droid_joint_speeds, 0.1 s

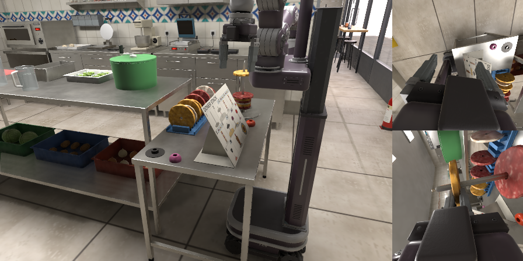R joints 105 58 35 99 -125 -80 81, 199 -369 972, 93 36 -5, -5 -1 -100, 15. L joints 77 6 -10 133 0 46 -9, 125 477 1169, 2 10 -99, 93 -36 -1, 94. Torso joints 791. Base. Camera -49 1300 1328, 33 -85 -41, -94 -35 -3

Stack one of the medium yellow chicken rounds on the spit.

[-0.02, 0.96, -0.09, -0.86, 0.02, 0.01, -0.02, 1.00, 0.00, 0.00, 0.00, 0.00, 0.00, 0.00, 0.00, 0.00, 0.001, 0.000, 0.000, 0.00]
